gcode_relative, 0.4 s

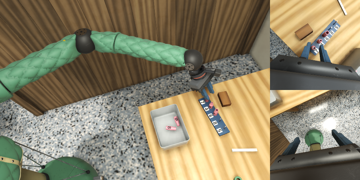R 619 -168 295, 0 0 -100, 0 -100 0, 110. L 1063 235 80, 34 -37 -86, -74 -67 0, 30. Camera 817 -199 956, -9 52 -85, 98 -11 -17

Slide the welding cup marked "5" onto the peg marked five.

T1 G91 G1 X0.5 Y0.4 Z-0.2
T2 G91 G1 X-0.2 Y1.6 Z-1.9
